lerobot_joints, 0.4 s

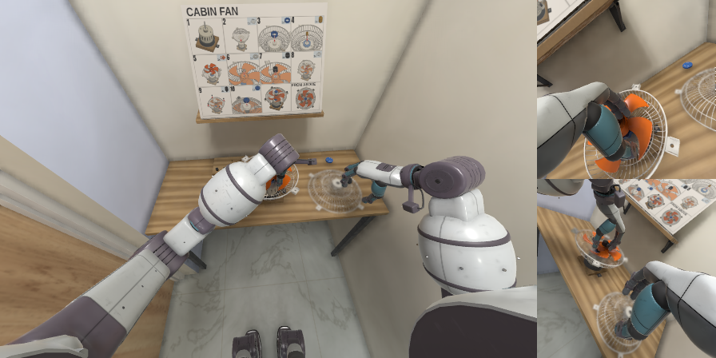R joints 5 30 22 137 53 -88 -16, 470 -343 226, 13 0 -99, 86 50 12, 60, tips 21 18 153, 34 98 154, 9 99 155. L joints 48 12 -52 115 5 -103 54, 600 -86 182, 0 0 -100, -100 0 0, 61, tips 21 -18 153, 34 -97 155, 11 -103 155. Torso joints 539. Base. Head -5 51. Camera 143 -8 731, 62 -6 -78, -9 -100 0
{"right_j1.pos": 5.3, "right_j2.pos": 29.7, "right_j3.pos": 21.6, "right_j4.pos": 136.9, "right_j5.pos": 52.6, "right_j6.pos": -88.4, "right_j7.pos": -16.4, "right_grip.pos": 51, "right_thumb_x.pos": 21.2, "right_thumb_y.pos": 17.5, "right_thumb_z.pos": 153.5, "right_index_x.pos": 34.1, "right_index_y.pos": 97.8, "right_index_z.pos": 154.4, "right_middle_x.pos": 8.6, "right_middle_y.pos": 98.8, "right_middle_z.pos": 154.7, "left_j1.pos": 47.9, "left_j2.pos": 12.4, "left_j3.pos": -51.6, "left_j4.pos": 114.8, "left_j5.pos": 5.5, "left_j6.pos": -103.3, "left_j7.pos": 53.7, "left_grip.pos": 52, "left_thumb_x.pos": 21.1, "left_thumb_y.pos": -18.4, "left_thumb_z.pos": 153.2, "left_index_x.pos": 33.6, "left_index_y.pos": -97.3, "left_index_z.pos": 154.8, "left_middle_x.pos": 10.9, "left_middle_y.pos": -103.2, "left_middle_z.pos": 155.1, "t1.pos": 539.0, "forward.pos": 0.0, "left.pos": 0.0, "turn_left.pos": 0.0, "pan.pos": -5.2, "tilt.pos": 51.2}

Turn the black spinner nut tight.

{"right_j1.pos": 5.4, "right_j2.pos": 29.7, "right_j3.pos": 21.4, "right_j4.pos": 136.8, "right_j5.pos": 52.4, "right_j6.pos": -88.4, "right_j7.pos": -16.4, "right_grip.pos": 51, "right_thumb_x.pos": 21.3, "right_thumb_y.pos": 16.9, "right_thumb_z.pos": 153.5, "right_index_x.pos": 34.1, "right_index_y.pos": 98.0, "right_index_z.pos": 154.4, "right_middle_x.pos": 8.6, "right_middle_y.pos": 98.9, "right_middle_z.pos": 154.7, "left_j1.pos": 46.9, "left_j2.pos": 14.1, "left_j3.pos": -51.7, "left_j4.pos": 117.4, "left_j5.pos": 4.1, "left_j6.pos": -107.6, "left_j7.pos": 58.2, "left_grip.pos": 47, "left_thumb_x.pos": 20.9, "left_thumb_y.pos": -19.1, "left_thumb_z.pos": 153.2, "left_index_x.pos": 33.6, "left_index_y.pos": -97.0, "left_index_z.pos": 154.8, "left_middle_x.pos": 8.9, "left_middle_y.pos": -92.2, "left_middle_z.pos": 153.2, "t1.pos": 539.4, "forward.pos": -0.2, "left.pos": 0.0, "turn_left.pos": 0.0, "pan.pos": -5.1, "tilt.pos": 51.2}
